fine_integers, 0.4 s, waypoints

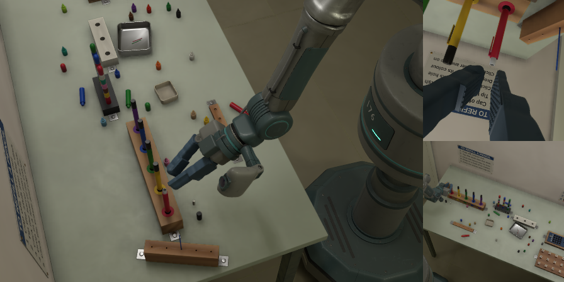R 696 113 181, 83 9 -56, -10 99 1, 14. Base. Camera 755 701 1217, -13 -54 -83, -97 24 -1
69585,11259,18135,-1027,21602,745,1354,0,0,0

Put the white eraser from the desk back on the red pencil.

66504,9158,5676,-1006,21569,589,1500,6,-9,0
